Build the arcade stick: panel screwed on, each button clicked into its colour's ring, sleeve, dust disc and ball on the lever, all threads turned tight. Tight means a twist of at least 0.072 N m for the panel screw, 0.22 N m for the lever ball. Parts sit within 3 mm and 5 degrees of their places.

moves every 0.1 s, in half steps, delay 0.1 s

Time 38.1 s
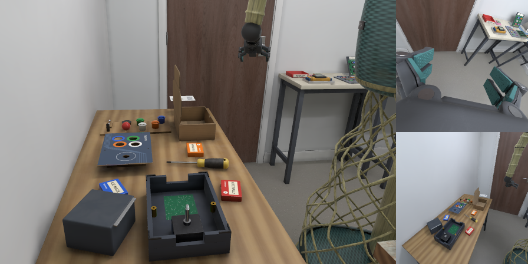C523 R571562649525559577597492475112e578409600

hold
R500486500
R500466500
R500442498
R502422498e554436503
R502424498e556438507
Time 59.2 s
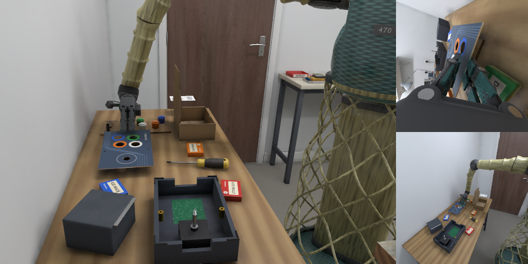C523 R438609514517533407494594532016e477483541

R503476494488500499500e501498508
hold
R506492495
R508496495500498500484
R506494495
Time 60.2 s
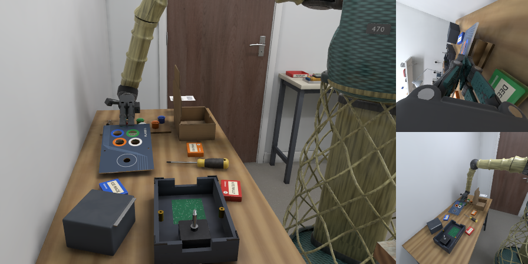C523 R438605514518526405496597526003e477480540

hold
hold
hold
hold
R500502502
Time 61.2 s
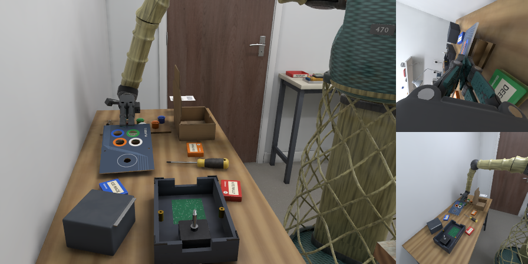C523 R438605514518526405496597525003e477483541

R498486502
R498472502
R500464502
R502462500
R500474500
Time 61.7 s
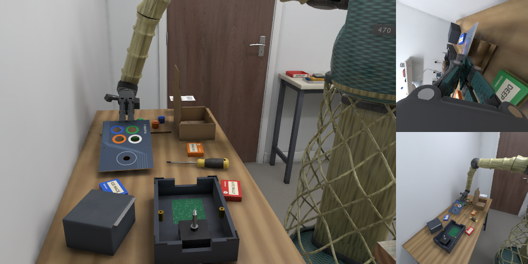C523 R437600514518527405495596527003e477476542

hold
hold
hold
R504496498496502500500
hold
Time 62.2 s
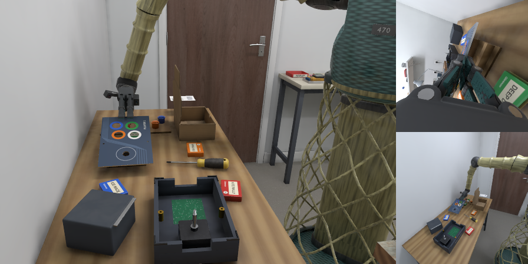C523 R437598514518527405495596526003e477475542

R511486491e501494492
R520470474
R532452455
R543436439496500500500
R550430430e510440473
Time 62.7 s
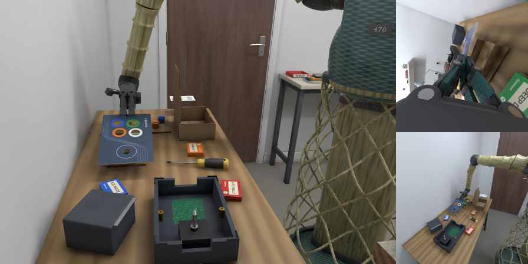C523 R441592509516526405496596526003e479462537

R555432424496500500500e513444469
R557442419e510460473
R559454417496500500500e510470477
R559466415e506484478
R559480415496500500500e504494480
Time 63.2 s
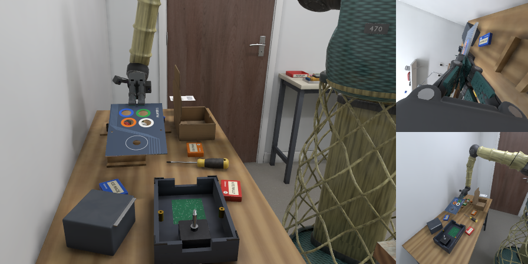C523 R455577489515526404496597525003e484444525

R555492414e500506482
R553500418494500497500e498514480
R551504422494502497500e500508476
R548506426
R546508428
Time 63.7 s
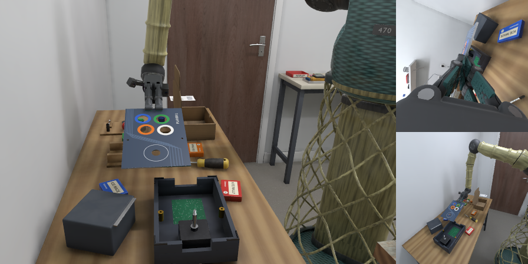C523 R472574465513525404496597524003e486442516

R548506426496500500500e505502462
R557504417e508504453
R564506411498500500500e506510454
R564510413496500500500e504518458
R561512417496502500500e504522458
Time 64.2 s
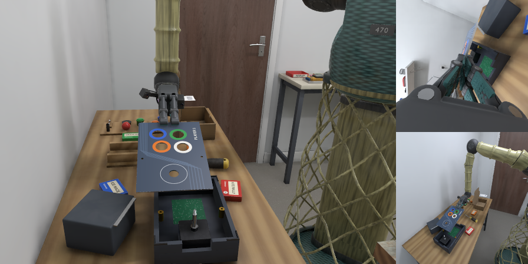C523 R486577443512523404497597523003e488444504

R548524434
R525532460
R511530483
R504512494
hold
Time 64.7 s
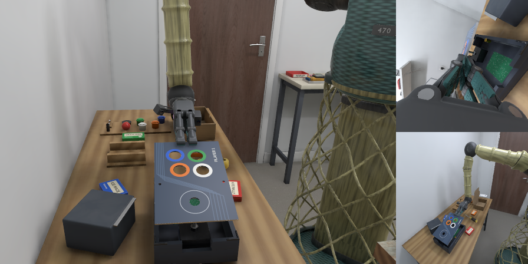C523 R495584431512523403498597523003e488451498

hold
hold
hold
R500500500
hold
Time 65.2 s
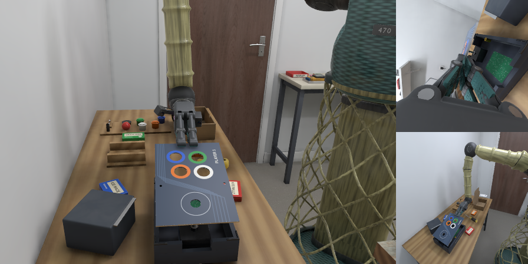C523 R495584430512523403497597523003e488450498

hold
R502496500
R502496500
hold
hold
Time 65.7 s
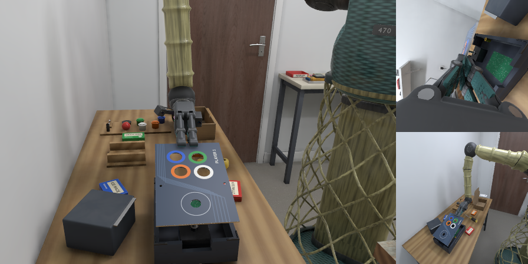C523 R495584430512523403497597523003e488450498

R500516500
R498536502496500500500e491542491
R498544504
R498538502
R500528502
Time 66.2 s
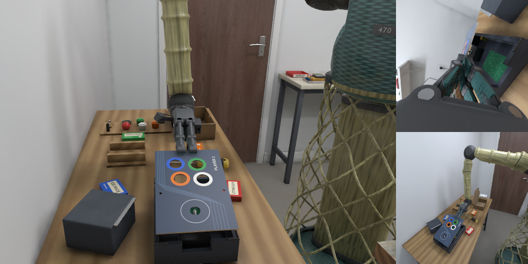C523 R495591431512522403497597522003e486459496

R502518500
R504510500
R506504501
R504500498
R500498496500500500500
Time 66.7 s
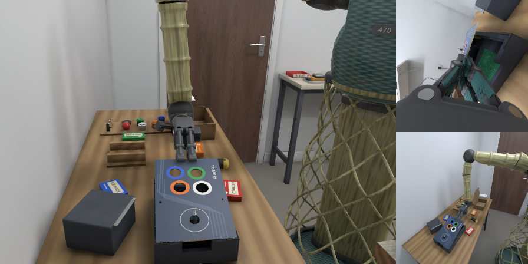C523 R495595431512522403497598522003e486462496

hold
R501498494500500500517
hold
hold
hold
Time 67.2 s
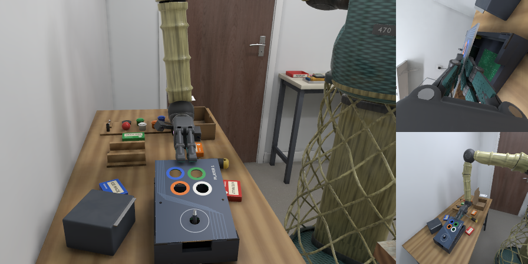C523 R495595430512522403498597522024e486462496

R502500500502500500500
R502510504510498503500e508494483
R499522506516498503500e513490471
R500528504516498501500
R502530504510498501500
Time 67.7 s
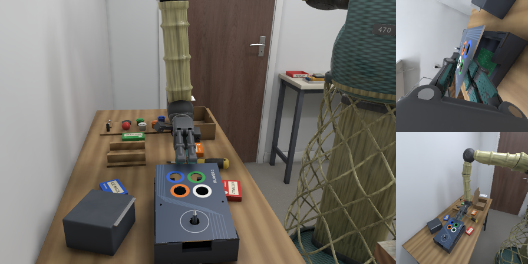C523 R495599431512530405496595530023e488461491

R500530504506500501500
R500530504504500500500
R500516502
R502504500
hold
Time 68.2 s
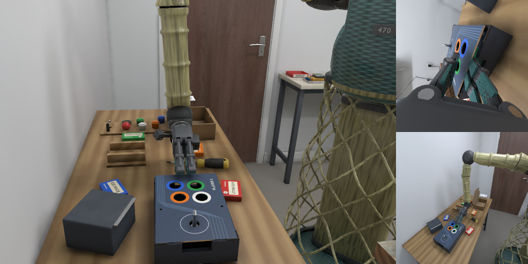C523 R495605432513534407496594534023e488465490

hold
hold
hold
R500498500
R500498500
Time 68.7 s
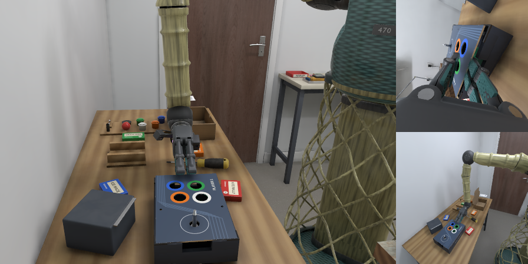C523 R495605431513534407496594534023e488465490

hold
R500500500
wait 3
R502500500
R502502500
R502506500
R502508500e501510494
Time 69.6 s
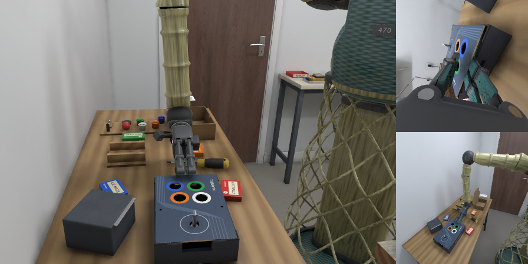C523 R495606432513534407496594534023e487466490

R500510500e503510488
R500510502e500510496
R499502514e497502506
R498492528e495492516
R497486532
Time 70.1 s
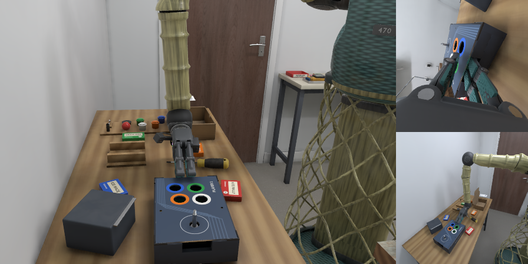C523 R494607435513534407496594534023e487467490

R497488530
R498492518
hold
hold
hold
R502484504
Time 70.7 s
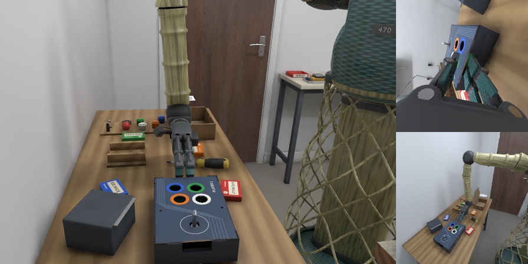C523 R494606439513534407496594534023e486465493

R501466510500500500496
R499458512e505458508
R499462510
R500478504
hold
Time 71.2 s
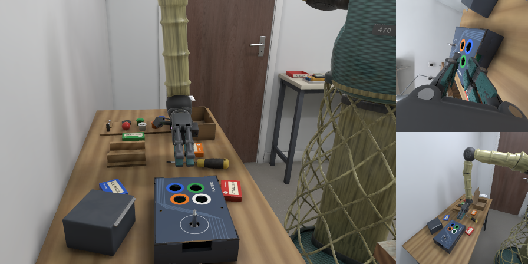C523 R493597441513534407495594534019e487457496

R500500500
hold
R502498498
hold
R504498498500498502500
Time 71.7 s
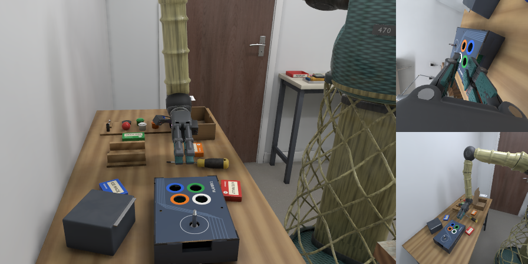C523 R493597441513534407496594534019e487457496

R508498497498496502500
R512496495496494502500e495504512
R517494493496490502500e492508519
R521494494494488503500e492508517
R525492492492486505500e495506512
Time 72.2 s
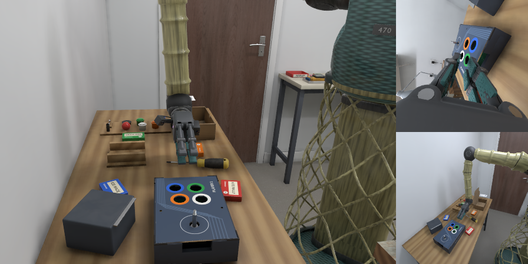C523 R496596440518532407492595531019e486458498

R529490492490484505500e492508517
R531488491489482507500e492508521
R533488493487480507500e490512527
R535486495485478509500e489512529
R535484495483476511500e489512531
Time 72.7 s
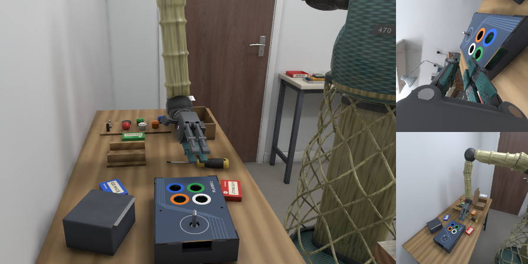C523 R504594438531523408482597518019e483460505

R537482495483474513500e489516533
R538480497481474512500e489514535
R538478501479472514500e489516539
R536478505476472518500e491514537
R531478509474470520500e490516541
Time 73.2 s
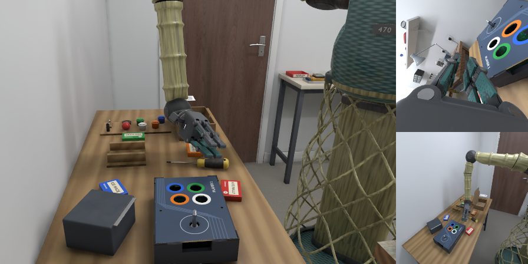C523 R514589438551512415468595495019e481464514

R531478511472470520500e490518545
R529480515470470522500e490522547
R524482520470470526500e492522549
R520484524468470527500e494516550
R516486525467470529500e496518550
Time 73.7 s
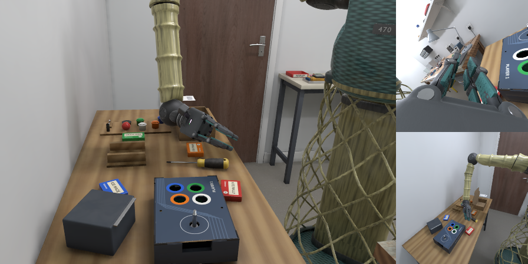C523 R521583442571504429455580460019e478469527

R512490529465470529500e495516556
R505492533465472531500e495518556
R497498534465472533500e497518554
R493504536465472535500e500522552
R485508539465472537500e501520556
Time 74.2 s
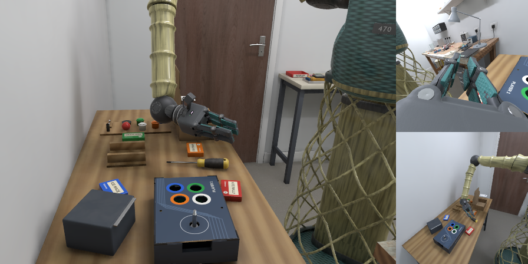C523 R523582450586507449452547426019e477474542

R476510540465472539500e503514558
R470514542467474539500e505516561
R462518541466474541500e507516561
R454520542468474541500e507518557
R448522542470474542500e509518559
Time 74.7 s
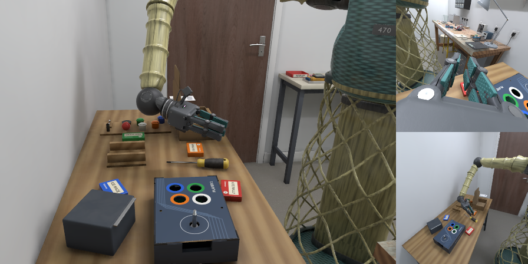C523 R514586461590526466464503407019e478479559

R440524543472474544500e511514559
R434524545474474544500e512512553
R426522546476476544500e513512555
R422522546478478544500e515512558
R418520547480478544500e515508554
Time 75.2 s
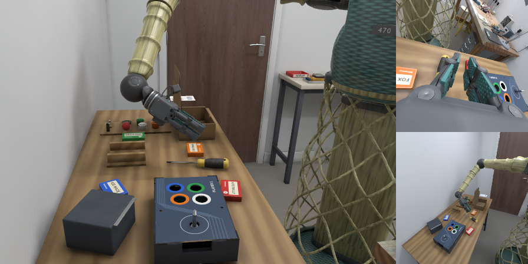C523 R496592473581554476492469405019e482483574

R414516549482478545500e516510552
R409512550486478543500e517510554
R407508552490478543500e518508550
R407506554492480542500e518506548
R407502556495482540500e518506548
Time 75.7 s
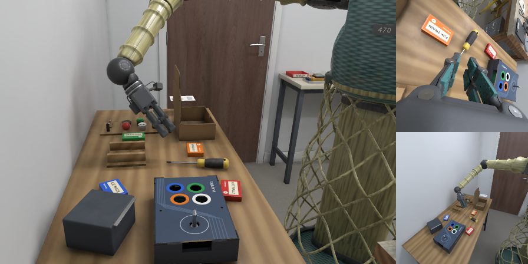C523 R471596487558579480526459412019e486485588

R407496556497482538500
R411492557497484536500
R415488555499486536500
R419486555501486534500
R425484556503488530500
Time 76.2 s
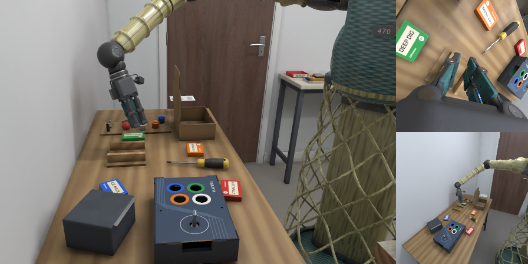C523 R446595503532594484551469420019e491485599

R431484554506488529500
R437480551506490527500
R444478547506492525500
R450478544506492523500
R459480539506492519500
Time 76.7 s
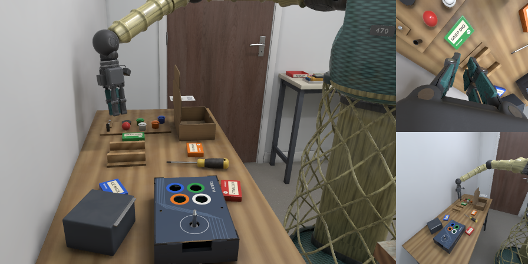C523 R427590518509599489564486425019e496486607

R467482533507494517500
R472482528505496514500
R480482524505496512500
R487486517505496508500
R493490507503498506500
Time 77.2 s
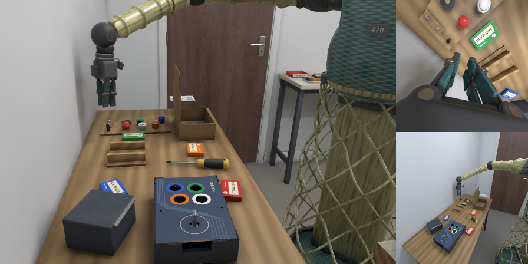C523 R417586527497600494569498428019e499488612

R500492502
hold
hold
hold
hold
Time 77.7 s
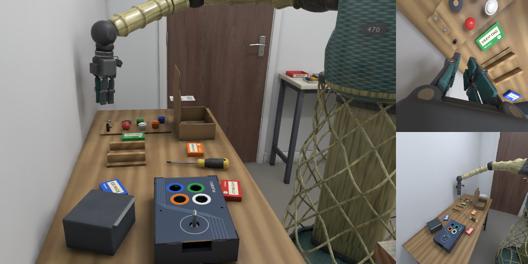C523 R415585529495600495569500428019e500488613

hold
hold
hold
R508502495
R510502495
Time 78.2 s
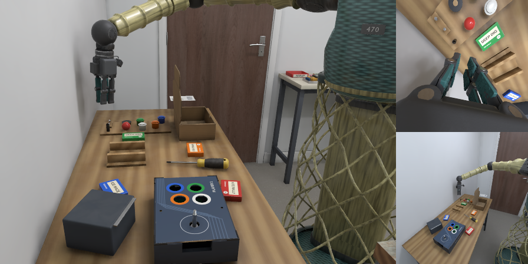C523 R416585528494600495569500428019e500488613

hold
hold
hold
R494518518
R487536537
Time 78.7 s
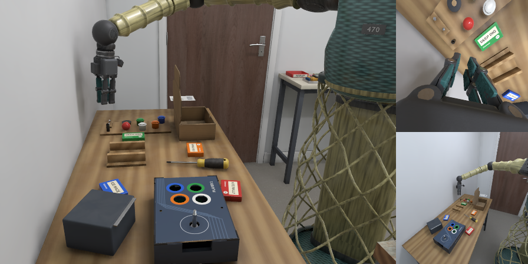C523 R415586529494600495569500428019e500488613

R479552558
R474562568
R476564564
R482560551
R489554529
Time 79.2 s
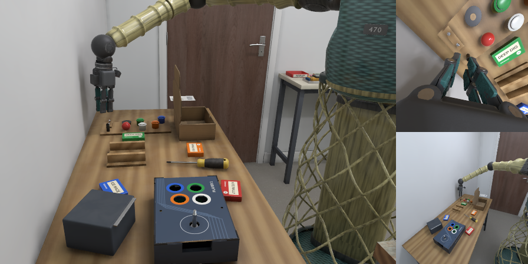C523 R408601545495600495569500428019e500489613

R499546514
R506524503
R508506499
hold
hold
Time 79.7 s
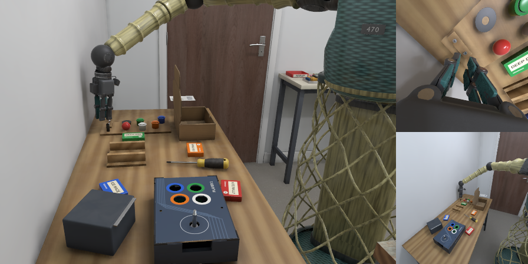C523 R407608547494600495569500428019e499489611

hold
hold
R514514497
R516530497
R514534497
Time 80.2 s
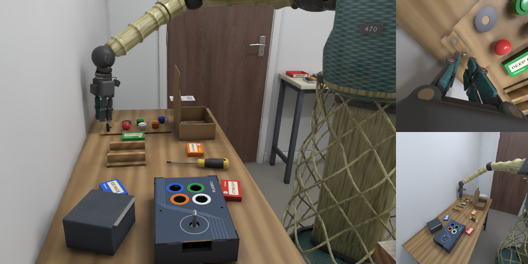C523 R407611547494600495569500428019e498489610

R512528499
R512522501
R512516499
R510510499
hold
